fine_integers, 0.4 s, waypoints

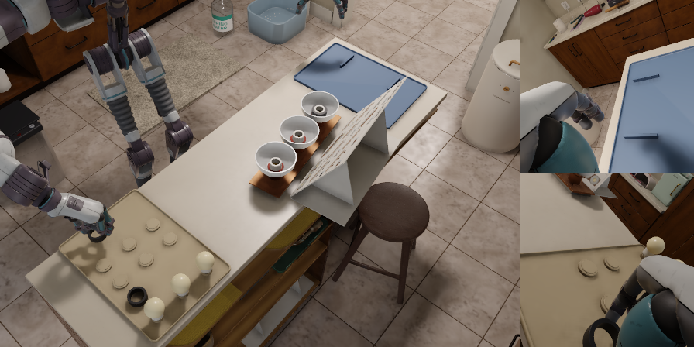R 659 -459 60, 0 1 -100, 68 73 0, 28, tips 21 25 153, 22 91 155, 8 55 79. L 381 612 195, 0 0 -100, -70 -71 0, 119, tips 22 22 148, 30 -138 149, 6 -138 150. Camera 1557 -551 1267, -50 38 -78, 60 80 0
65882,-45937,5972,-11468,-29230,-92,2769,2138,2480,15336,2188,9060,15463,849,5520,7906,38126,61238,19489,-29032,11973,-34,11900,2175,2201,14753,3036,-13791,14873,565,-13796,14971

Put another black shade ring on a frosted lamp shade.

67010,-35835,7782,-7949,-30280,3,1299,2175,3381,15210,2272,8256,15354,851,5607,7899,38230,61264,19452,-29036,11983,-36,11900,2133,2247,14713,3031,-13792,14871,569,-13796,14966
